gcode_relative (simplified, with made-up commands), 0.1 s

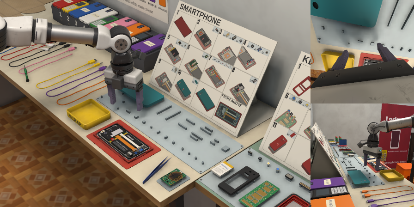R 801 -18 46, 0 -1 -100, 14 -99 1, 86. Camera -232 -897 949, 67 49 -56, 57 -82 -5

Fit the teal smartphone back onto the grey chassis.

G91 G1 X19.7 Y5.1 Z0.0 A0.1 B0.4 C10.8 S91.3
